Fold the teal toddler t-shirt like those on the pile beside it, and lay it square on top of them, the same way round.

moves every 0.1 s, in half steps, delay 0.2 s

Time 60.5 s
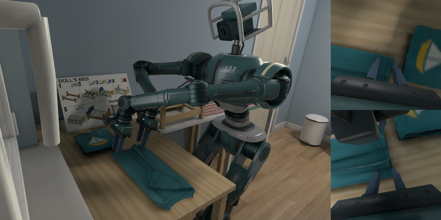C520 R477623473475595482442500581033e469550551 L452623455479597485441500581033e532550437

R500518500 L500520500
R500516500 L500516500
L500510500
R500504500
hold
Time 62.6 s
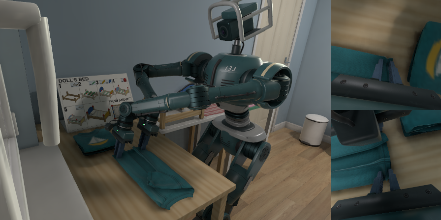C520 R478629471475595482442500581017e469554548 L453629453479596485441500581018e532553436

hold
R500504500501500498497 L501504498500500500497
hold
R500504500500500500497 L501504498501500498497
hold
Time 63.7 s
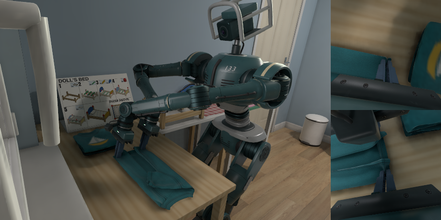C520 R478629471474595482442500581004e469554548 L454629452479597485441500581005e532553435

R503482497 L503480497
R504472495 L505472493503500503500
R505468493 L504468495
R506466492 L504466491504500502500
R506464490 L506464492504500502500
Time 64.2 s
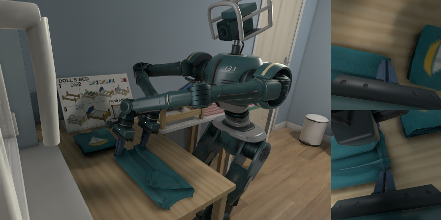C520 R479625470475595482442500581004e469552548 L454625451477596486441498581004e533550432

R509464489e498476488 L509462489504500502500
R511460485 L512460487504500502500
R514458482 L514458482505500504500e513460462
R515458478 L514458477505500504500e519460460
R518460477 L516460476505500504500e521466459
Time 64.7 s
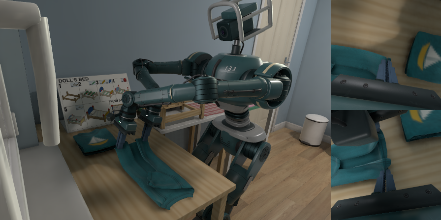C520 R481616467475595482442500581004e468547545 L456616449476597489441495581004e535543424

R519462475 L519462475506500502500e525476456
R520464472 L520464472506500502500e527478455
R521468470502500501500 L521468470505500504500e529478456
R522472468 L523474470505500504500
R524474469501500503500 L524474469506500502500
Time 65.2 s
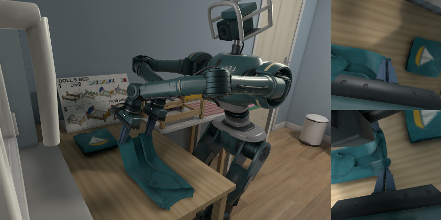C520 R485605461475595482442500581004e469541538 L461605442473596493442489581004e541534413

R524476469 L524478469506500502500
R524480469502500501500 L522478468506500502500
R522484468 L521482470505500504500
R521486470 L522486472
R520486472 L521488474504500502500
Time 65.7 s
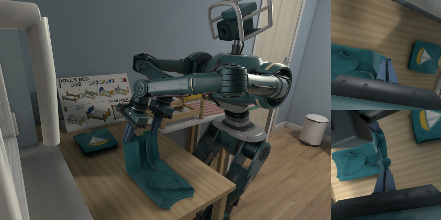C520 R492598452474595484442498581004e471538527 L467598433470595498442483580004e549530402

R520488473501500503500 L520490473504500502500
R520492473 L520492473504500502500
R519494475 L519494475
R512496486 L511496485502500501500
hold
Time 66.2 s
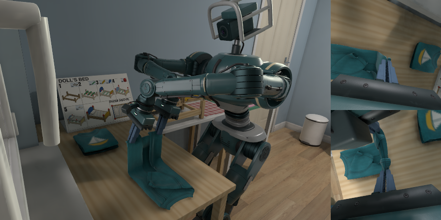C520 R497595444473595485442496581004e474536518 L473595426468595501442480579004e557528394

hold
hold
hold
hold
hold
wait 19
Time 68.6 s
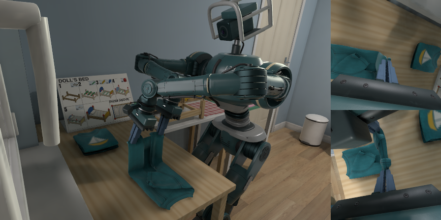C520 R498595443473595484442496581004e475536516 L473595425467595501442479579004e559528393

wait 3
R506502492 L507502492
R514504482 L513502484501500503500
R518504477502500501500 L515504478503500503500
R515504478 L516504476505500504500
R515506478 L516506476
R518508477 L516508476504500502500
R521508476 L519510475504500502500
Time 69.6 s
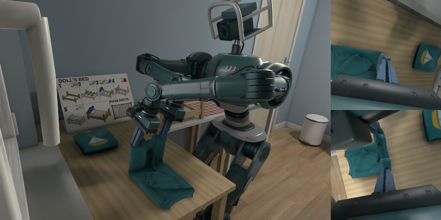C520 R501596439472595485442496581004e478536511 L477596421466594503443477579004e563529389

R520510473 L520510473505500504500
R520512472 L520512472
R522512472502500501500 L522514472504500502500
R523514470 L522514472506500502500e531508482
R523516470 L523516470507500505500e535506482
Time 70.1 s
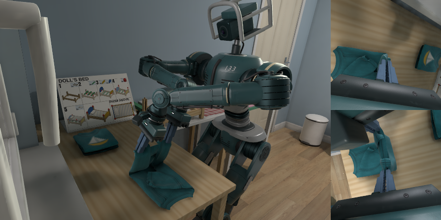C520 R506598433473595485441495581004e482538503 L481598414463593506444473578004e570532384

R521520470499500502500 L522520468507500505500e535514482
R521522470 L522524468507500505500
R523526470 L523526470507500505500
R523528470502500501500 L522528472505500504500
R520530472 L521528474505500504500
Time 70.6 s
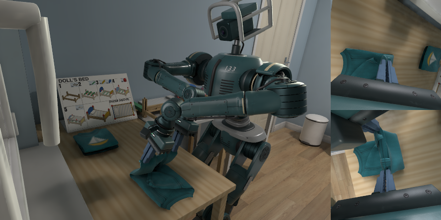C520 R512603425471595486442494581004e489541495 L487603406460591511445467576004e579535379

R519530475 L519530475507500505500
R517530479 L516530476507500505500
R515528480501500503500 L515530480505500504500
R512528481 L513528484505500504500
R513528484 L513528484
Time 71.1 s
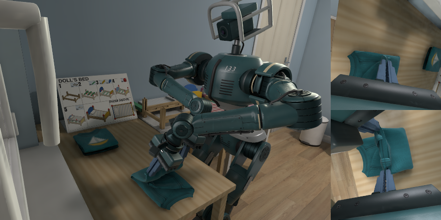C520 R517611418471595487442493581004e496546488 L492611399457589516446460574004e587541376

R511526485502500501500 L511528485504500502500
R510526487 L510528487506500502500
R509526489 L507526488505500504500
R508524490 L506524490503500503500
R508524490502500501500 L507524492503500503500
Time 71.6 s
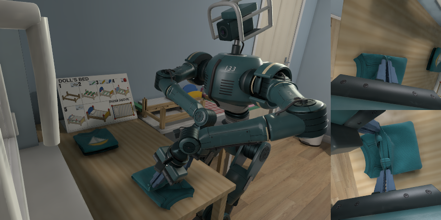C520 R520617414470595489442491581004e502550483 L495617395455587519447457573004e591546375

R506522492 L506522492
R504514495 L505516493
L501504498
R500500500
hold
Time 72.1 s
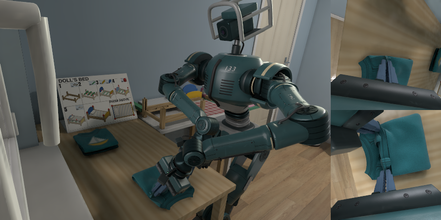C520 R522624411469595490442489581004e506553481 L497624393452585521449453572004e593549375

L500502500502500501500
hold
L500500500
hold
hold
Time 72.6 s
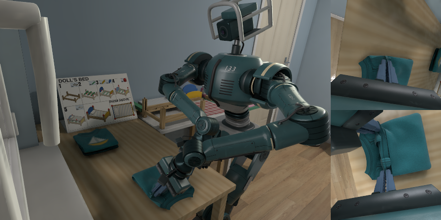C520 R522624411469595490442490581004e506553481 L497624393452585522449453572004e593550375

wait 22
R503502497496500498500 L502502496
R505502493492500494500 L505502493
R506502492490500492500 L506502492
R505502493490500492500 L505502493
R504502495
hold
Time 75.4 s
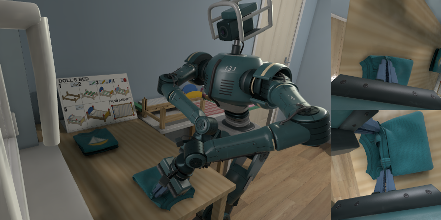C520 R523624410472595486442495581004e505554482 L498624392452585522449453572004e594550374

hold
hold
R500500500500500500522 L500500500500500500522
hold
hold
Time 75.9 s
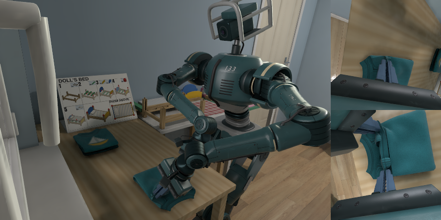C520 R523624409474595484442498581004e504554483 L498624391452585522449453572004e595550374

hold
hold
hold
L501500498498500499500
R506502492493500495500 L506498492490500492500
R511502483487500490500 L512496486482500486500
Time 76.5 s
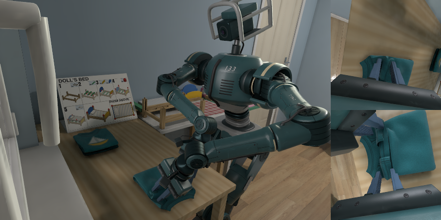C520 R523624409474595484442498581026e504554483 L498624391452585522449453572026e595550374

R519502475483500489500 L518496477476500484500e487468501
R522500472483500489500 L520496472476500484500
R517496479487498490500 L516494476480500485500
R509492489490498492500 L509492489486500488500
R502484494493500495500 L502486496487500490500
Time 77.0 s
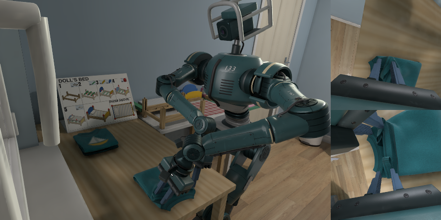C520 R527625405481594473442511581026e503556484 L502623387462592508444470578026e592544375

R502476496 L501478498489500491500
R501468498498500499500 L501470498489500491500
R502466501496500498500 L503468499489500491500
R500476500 L500478500
R500490500 L500490500
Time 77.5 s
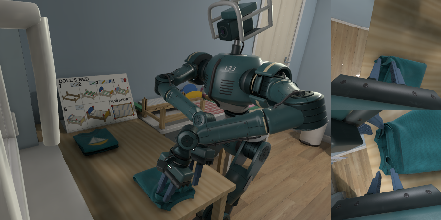C520 R528620403485594468442518580026e501554485 L503619385471595496442485580026e589540375

hold
hold
R491492511500500500512 L491494511497500497512
R482484523 L484486524493500495500
R477478530 L476478531492500494500
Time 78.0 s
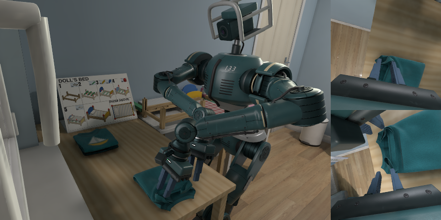C520 R528616403485593467442519579026e500552485 L503616385473596493442489581026e588538376

R476478533501500498500 L476478533490500494500
R472480536499500497500 L472480536490500494500e450476523
R469482539 L470484542490500492500
R467486545 L467486545489500491500
R466490546 L466490546489500491500
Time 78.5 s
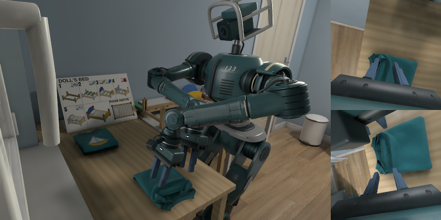C520 R522611411486593467443520579038e491549492 L497611393478597486441498581038e578534380

R463496548 L465496548489500491500
R463502548 L465502548490500494500
R464506546 L465506548490500494500
R465508542 L468508545492500494500
R469512539500500500500 L473512541493500495500
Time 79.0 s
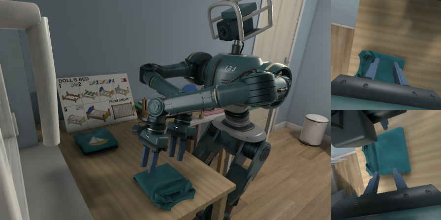C520 R513609423486593466443520579038e481547504 L488609405485596476442511581038e562531389

R472516536 L475514535493500495500
R476516533 L476514533493500495500
R478514528 L479514530
R487508516 L489508517498500499500
R496504505 L496504505
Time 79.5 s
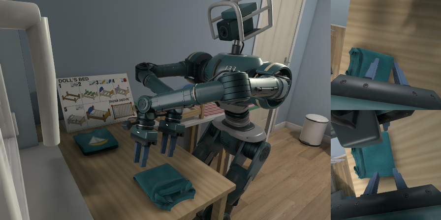C520 R505612433486593466443521579038e475548515 L481612416490595470442519579038e550534400

hold
hold
R502506501502500501495 L503506499500500500495
R504512500 L503512497502500501500
R505518498504500502500 L506518496504500502500
